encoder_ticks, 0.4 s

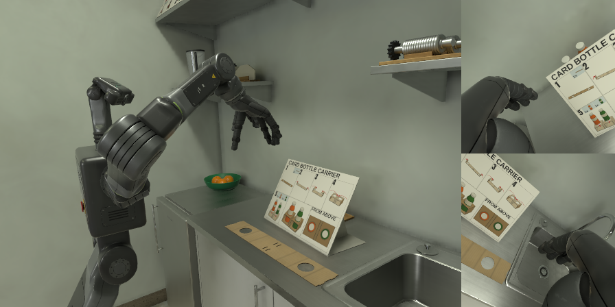R joints 18 116 21 109 114 -82 26, 328 -382 1362, 0 0 -100, 100 0 0, 96, tips 15 -12 123, 21 106 124, 4 106 125, -13 107 122, -28 104 102. L joints 118 15 -81 65 -101 92 -130, 565 53 1353, 0 0 -100, -100 0 0, 96, tips 15 12 123, 21 -106 124, 4 -106 125, -13 -107 122, -28 -104 102. Torso joints 384. Base. Camera -130 -1118 1507, 46 87 -19, 88 -47 -6
2252,3371,2292,3285,3341,1111,2348,96,15,-12,123,21,106,124,4,106,125,-13,107,122,-28,104,102,3388,2214,1122,2788,902,3093,565,96,15,12,123,21,-106,124,4,-106,125,-13,-107,122,-28,-104,102,384,0,0,2048

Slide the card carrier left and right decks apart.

2251,3372,2293,3285,3341,1111,2348,96,15,-12,123,21,106,124,4,106,125,-13,107,122,-28,104,102,3387,2216,1122,2789,902,3092,564,77,15,12,123,16,-106,124,5,-49,93,-12,-52,100,-24,-60,102,384,0,0,2048
